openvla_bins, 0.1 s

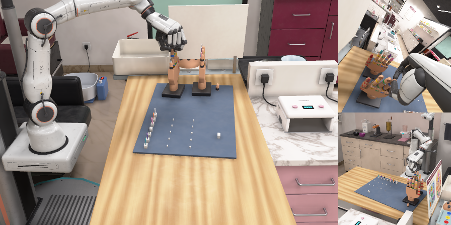R 18 -268 1671, 13 88 46, 92 7 -39, 0, tips 24 52 154, 26 79 156, 9 64 89, -14 60 80, -31 59 72. Base. Camera 823, -2 -86 -50

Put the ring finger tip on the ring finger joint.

128 129 128 128 128 128 0 128 128 128 128 128 128 128 128 128 128 128 128 128 128 128 128 128 128
